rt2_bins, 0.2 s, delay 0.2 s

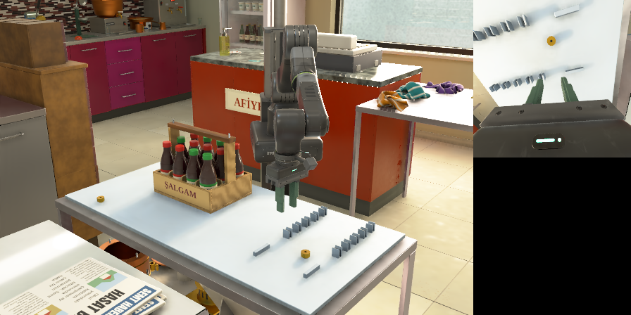R 758 -87 135, -1 0 -100, 61 -79 -1, 36. Base. Camera 1999 -257 724, -94 3 -34, 4 100 -2

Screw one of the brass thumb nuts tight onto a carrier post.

0 145 139 103 129 128 126 172 128 128 128
